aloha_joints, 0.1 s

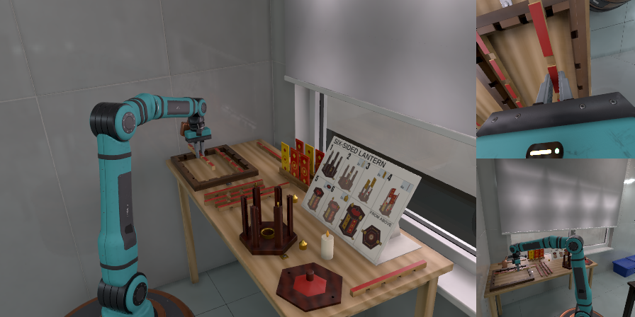R joints -35 7 100 -1 76 -46, 595 368 106, -2 -4 -100, -99 15 2, 13. Base. Camera -173 -1218 833, 48 78 -40, 84 -54 -6
[-0.610, 0.120, 1.740, -0.019, 1.318, -0.802, 0.12, 0.000, 0.000, 0.000]

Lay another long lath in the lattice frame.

[-0.674, 0.170, 1.741, -0.020, 1.260, -0.737, 0.00, 0.000, 0.000, 0.000]
